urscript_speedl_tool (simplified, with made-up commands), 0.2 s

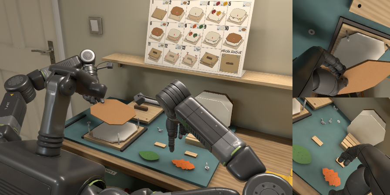R 89 453 721, 0 100 0, 34 0 94, 63, tips 15 8 124, 24 85 126, 6 86 125, -9 40 66, -21 39 59. L -187 440 999, 45 23 -87, 23 -96 -13, 0, tips 15 -39 124, 24 -52 126, 6 -53 125, -10 -42 56, -22 -42 51. Base. Camera 578, 0 39 92, 100 1 0

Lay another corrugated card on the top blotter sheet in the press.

right: speedl(in_tool([0.000, 0.000, 0.000, 0.00, 0.00, 0.00]), a=5)
right: rq_move(89)
right: set_thumb([0.000, 0.000, 0.000])
right: set_index([0.000, 0.000, 0.000])
right: set_middle([0.000, 0.000, 0.000])
right: set_ring([0.000, 0.000, 0.000])
right: set_little([0.000, 0.000, 0.000])
left: speedl(in_tool([0.010, -0.095, 0.008, 0.10, 0.14, -0.06]), a=5)
left: rq_move(255)
left: set_thumb([0.000, 0.000, 0.000])
left: set_index([0.000, 0.000, 0.000])
left: set_middle([0.000, 0.000, 0.000])
left: set_ring([0.000, 0.000, 0.000])
left: set_little([0.000, 0.000, 0.000])
set_base([0.000, 0.000, 0.00])
